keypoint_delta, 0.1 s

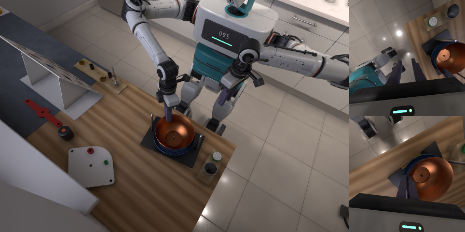R 35 759 471, 6 99 -16, 36 -17 -92, 4. L 269 650 505, 0 100 1, -75 0 -66, 34. Base. Camera 1647, 7 84 54, 100 -8 0

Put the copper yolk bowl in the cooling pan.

R500500500489505528511495472 L500500500
